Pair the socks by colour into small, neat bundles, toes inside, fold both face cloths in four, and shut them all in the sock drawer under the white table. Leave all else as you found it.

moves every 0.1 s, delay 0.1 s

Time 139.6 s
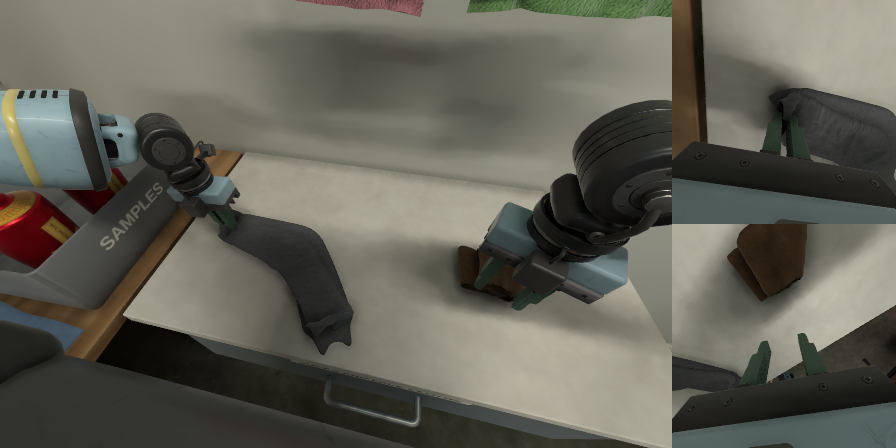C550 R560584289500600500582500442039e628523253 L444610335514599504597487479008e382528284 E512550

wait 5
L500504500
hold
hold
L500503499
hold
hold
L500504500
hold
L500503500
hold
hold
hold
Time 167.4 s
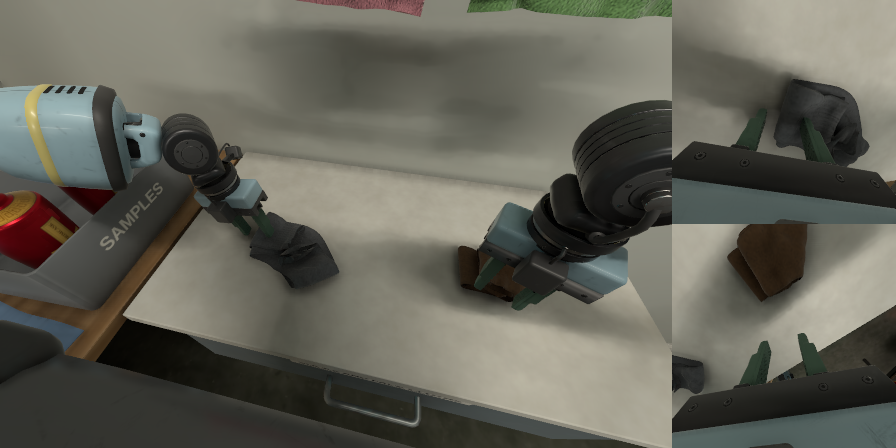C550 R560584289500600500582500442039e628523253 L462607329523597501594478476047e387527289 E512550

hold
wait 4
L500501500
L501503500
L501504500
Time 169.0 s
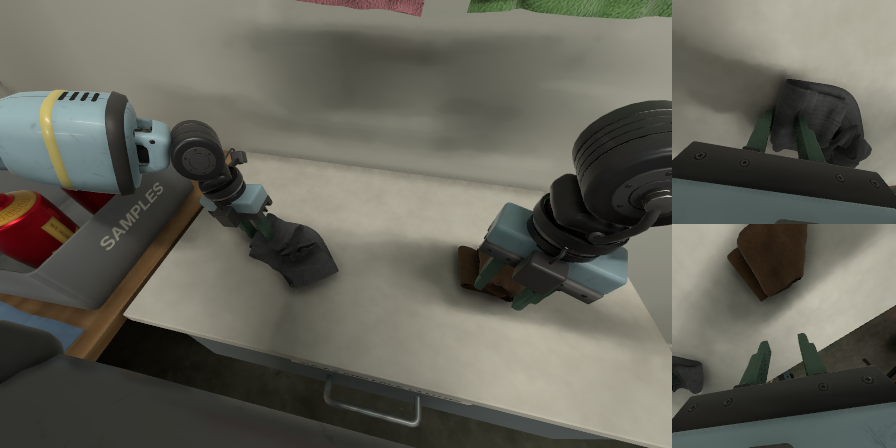C549 R560584289500600500582500442039e628523253 L464610328523597502595478476025e389528290 E512550

L504502499500500499490
L504502499
L504503499500500500492
L504503499
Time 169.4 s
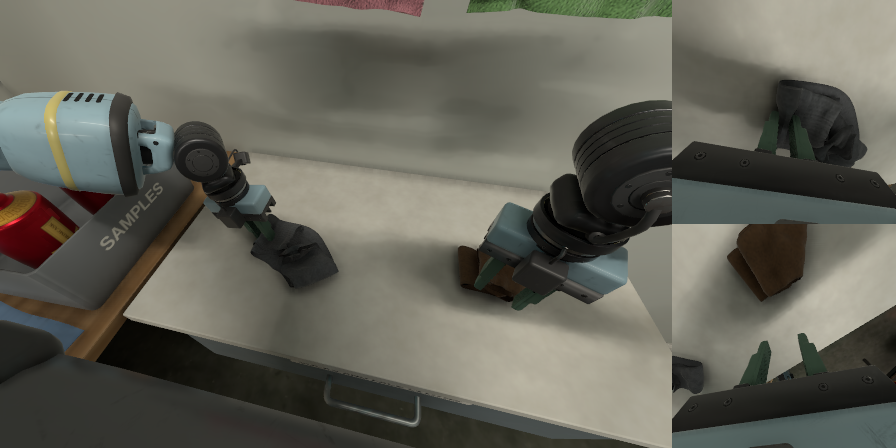C549 R560584289500600500582500442039e628523253 L466609328524597502594477476010e390528291 E512550

L502503499500500501495
L501503499500500501495
L500503500
hold
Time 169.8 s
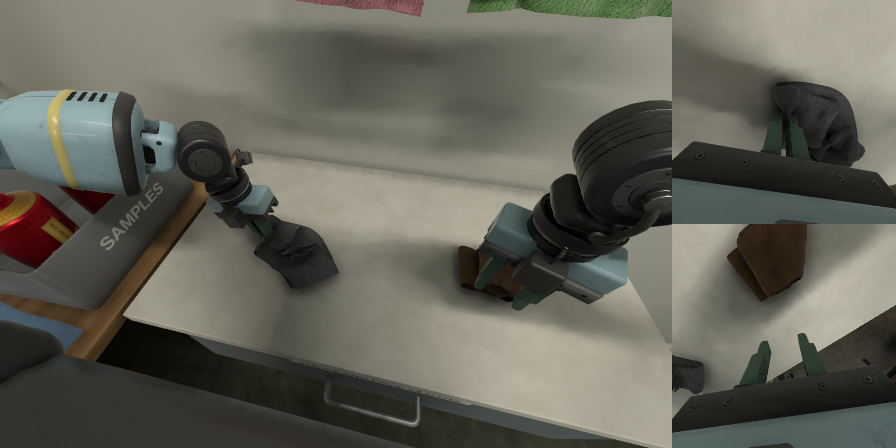C549 R560584289500600500582500442039e628523253 L466609328523597502594478476007e390528291 E512550

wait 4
L500500499500501500500
L500497499501501501500
L501493499503501502500
L502489498504502503500
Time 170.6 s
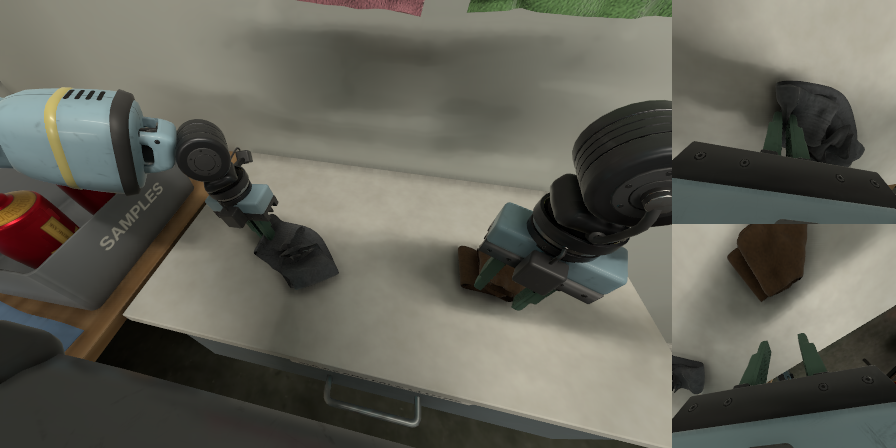C550 R560584289500600500582500442039e628523253 L466608327523597503594479475007e390527291 E512550

L503486497505502504500
L505484496505503504500
L506483495507505505500
L507484494509506506500
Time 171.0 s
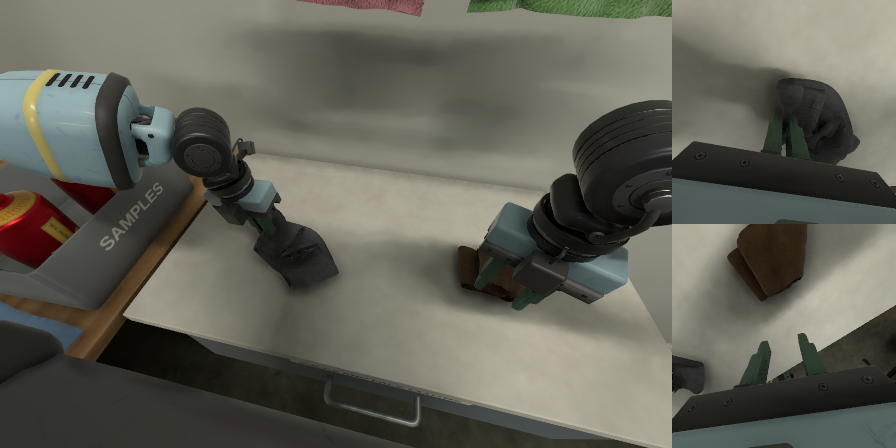C550 R560584289500600500582500442039e628523253 L468602326517598509594486470007e391524291 E512550

L508486492510507507500
L509487492510507507500e509494504
L510489492510508507500
L510492491509509507500
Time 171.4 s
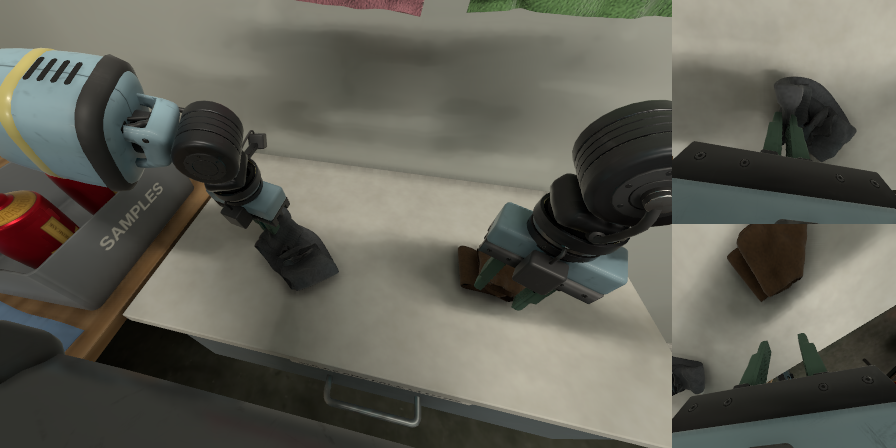C550 R560584289500600500582500442039e628523253 L472596323509597523591501459007e395519292 E512550

L510494491508509508500
L511495491508509508500
L511497491508510508500
L511499490508510509500
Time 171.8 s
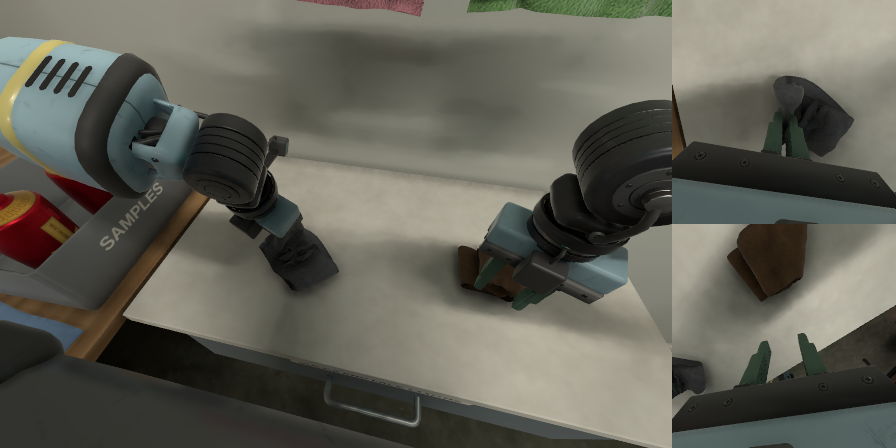C550 R560584289500600500582500442039e628523253 L476593319502594534583517448007e402515295 E512550

L511501490507510509500
L511502490506509509500
L511504490506509510500
L511507490506510510500
